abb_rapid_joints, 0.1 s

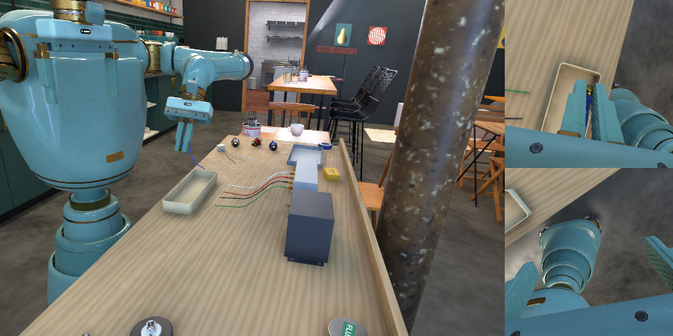R joints 125 53 -92 119 -109 124 -156, 385 -224 1161, 0 0 -100, 0 -100 0, 110. L joints 95 31 -91 117 100 -71 -138, 423 -9 1014, 14 -48 -87, -92 -39 7, 7. Torso joints 331. Base. Camera 947 -591 1255, -45 82 -35, 87 50 5
T_ROB_R: MoveAbsJ [125.1,53.0,-91.7,118.6,-108.6,124.1,-155.8], vmax, fine, tool0;
T_ROB_R: g_MoveTo 110.0;
T_ROB_L: MoveAbsJ [95.1,30.8,-90.7,117.3,99.9,-70.7,-137.6], vmax, fine, tool0;
T_ROB_L: g_MoveTo 7.5;
Set_torso [331.1];
Set_base [0.0,0.0,0.0];

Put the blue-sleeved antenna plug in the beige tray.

T_ROB_L: MoveAbsJ [91.1,28.8,-92.2,116.1,94.2,-68.9,-137.3], vmax, fine, tool0;
T_ROB_L: g_MoveTo 5.0;
Set_base [0.1,0.0,0.0];
